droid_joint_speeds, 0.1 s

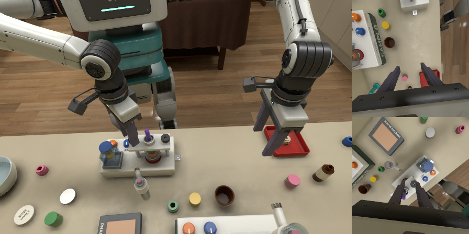R joints 107 15 -112 90 -73 73 132, 463 -41 197, 0 0 -100, -89 -46 0, 38. L joints 104 40 -115 67 106 -80 101, 573 324 197, 0 0 -100, -98 21 0, 72. Torso joints 409. Base. Camera 819 29 663, -64 13 -76, 24 97 -4

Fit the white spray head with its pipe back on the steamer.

[-0.18, -0.01, 0.20, -0.26, -0.11, 0.20, -2.14, 0.71, 0.00, 0.00, 0.00, -0.01, 0.00, 0.00, 0.00, 0.43, 0.000, 0.000, 0.000, 0.00]
